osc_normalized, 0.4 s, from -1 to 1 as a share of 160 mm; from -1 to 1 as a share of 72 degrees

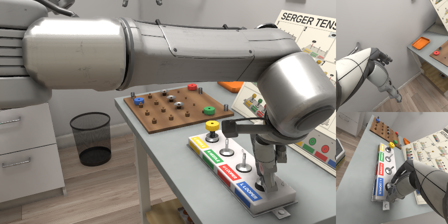R 651 -453 858, 6 -2 -100, 29 96 0, 8, tips 17 34 122, 18 68 123, 7 48 69, -11 45 62. L 584 338 1087, 0 0 -100, -100 0 0, 104, tips 9 10 133, 25 -112 135, 6 -113 135, -11 -113 131. Base. Camera 381 -900 1222, 20 89 -41, 97 -24 -4

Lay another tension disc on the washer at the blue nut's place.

[0.000, 0.000, -0.039, 0.000, 0.000, 0.000, 1.00, 0.000, 0.000, 0.000, 0.000, 0.000, 0.000, 0.000, 0.000, 0.000, 0.000, 0.000, 0.000, 0.000, 0.000, 0.000, 0.000, 0.000, 0.000, -1.00, 0.000, 0.000, 0.000, 0.000, 0.000, 0.000, 0.000, 0.000, 0.000, 0.000, 0.000, 0.000, 0.000, 0.000, 0.000]
